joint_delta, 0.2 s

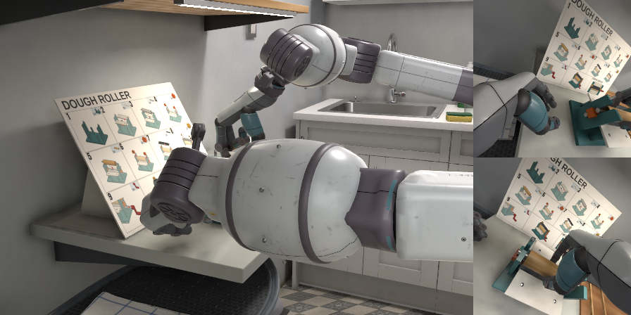R joints 138 2 -88 91 70 -96 89, 700 257 984, -9 -5 -100, 100 -5 -9, 19, tips 23 31 153, 25 84 155, 9 56 79. L joints 112 88 -80 96 134 -49 24, 697 469 923, -6 -86 -51, -95 -10 28, 24, tips 22 -36 153, 30 -80 155, 6 -80 155. Torso joints 283. Base. Camera 235 1229 1249, 43 -87 -23, -90 -44 0

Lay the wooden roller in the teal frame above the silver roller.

R498500501502496502508485t505535488i504467488m500500500 L500500500500500500500501t500500500i500500500m500500500 B500500500
